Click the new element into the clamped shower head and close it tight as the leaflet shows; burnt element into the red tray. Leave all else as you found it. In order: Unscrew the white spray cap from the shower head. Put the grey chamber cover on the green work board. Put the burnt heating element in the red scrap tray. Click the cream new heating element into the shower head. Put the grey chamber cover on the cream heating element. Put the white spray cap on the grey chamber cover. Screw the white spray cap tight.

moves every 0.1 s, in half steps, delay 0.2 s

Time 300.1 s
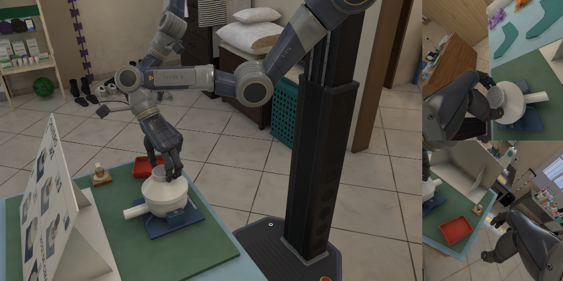C531 R447611500500600500412500453068t515506624i524588626m506588625r490540566l479539559e466532587 L467628428500600500432500574057t516491625i525419626m505419626r490457556l478458551e527583454

L503500499502588501500t499499500r500501503
L504500500502598501500l500500503
L504500500500602500500r500500502l500500502
L503500499500604500500t500499500r500500502l500500502
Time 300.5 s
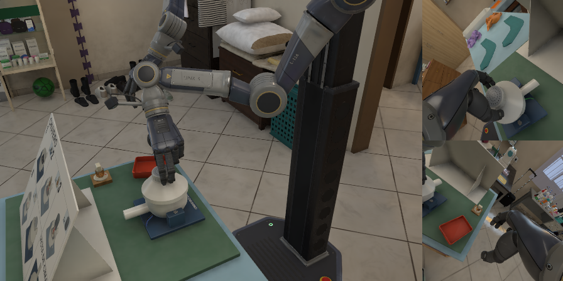C531 R447611500500600500412500453068t515506624i524588626m506588625r490540566l479539559e466532587 L467628428500600501482499598062t515492625i524415626m506415626r490459562l479461557e542593451

L503500499500604500500r500500502
L503500499500604500500r500500502
L503498499499602502500r500500502
L504498497501600503500r500500502
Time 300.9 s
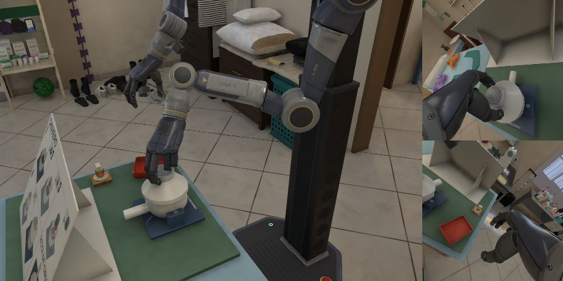C531 R447611500500600500412500453068t515506624i524588626m506588625r490540566l479539559e466532587 L467628428501600501558499581062t515492625i524415626m506415626r490460564l478461559e560599447

L504500497502598501500e518504483
L502500496500598500500e499500468
L502500496500600500500
L502500496502604501500
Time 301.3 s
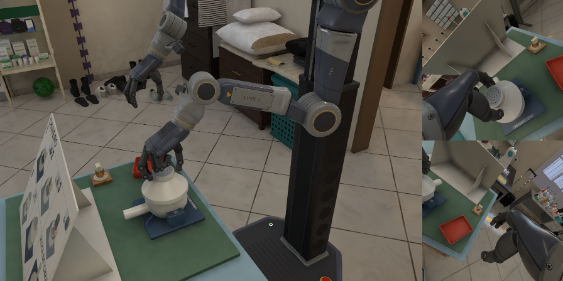C531 R447611500500600500412500453068t515506624i524588626m506588625r490540566l479539559e466533587 L467628428501600500598499519061t515491625i524415626m506415626r490460566l478461559e565600443

L501500498502606501500
L501498498503604499500
L503498499503604499500
L504498497501606498500
